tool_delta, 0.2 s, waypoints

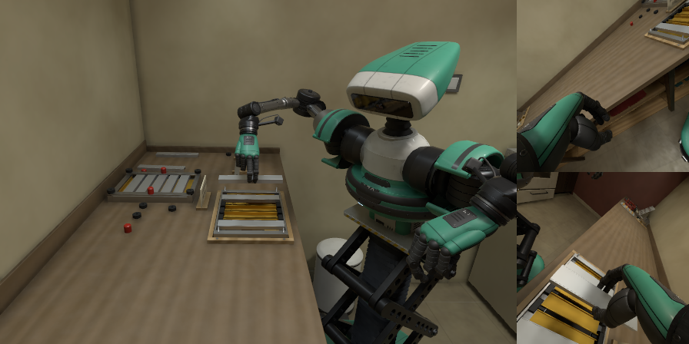R -10 427 1003, -1 100 0, 2 0 -100, 32, tips 15 23 124, 24 69 125, 6 69 125, -10 43 56, -22 41 51. L 315 378 475, 1 100 1, 100 -1 4, 16, tips 15 -31 125, 23 -61 126, 7 -62 126, -10 -40 66, -21 -39 59. Base. Camera 573, 1 38 93, 100 -3 0

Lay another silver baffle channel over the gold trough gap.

R501502557501500501486t501512497i498493498m500494498r501499501l500500500 L500500500500500501501t500500500i500501499m500501499r500500500l501500498 B500500500
